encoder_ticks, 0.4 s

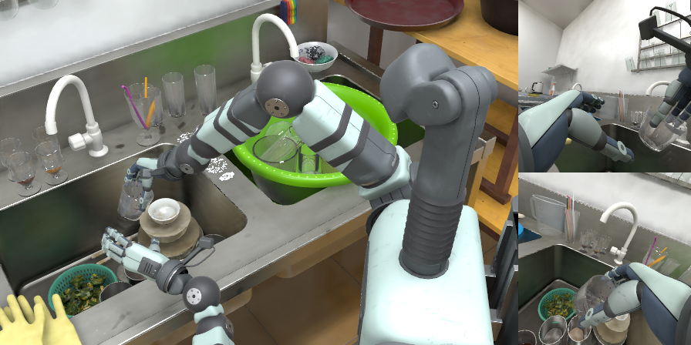R joints 141 -3 -13 105 1 13 56, 623 -292 390, 44 27 -86, 64 -76 9, 66, tips 13 -3 105, 18 74 106, 3 76 105, -11 71 102. L joints 60 0 83 76 -52 39 -80, 592 -178 376, 58 -78 -24, -75 -39 -53, 81, tips 13 10 103, 17 -89 104, 3 -89 106, -11 -90 103. Torso joints 629. Camera 161 598 1257, 16 -75 -65, -98 -18 -3
3648,2010,1899,3240,2059,2197,2682,66,13,-3,105,18,74,106,3,76,105,-11,71,102,2735,2047,2994,2912,1461,2495,1141,81,13,10,103,17,-89,104,3,-89,106,-11,-90,103,629

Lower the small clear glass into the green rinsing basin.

3735,2118,1760,3368,1874,2247,2368,50,12,8,107,18,68,106,3,71,105,-10,69,102,2745,2110,2985,3049,1401,2538,1065,81,13,10,103,17,-89,104,3,-89,106,-11,-90,103,629
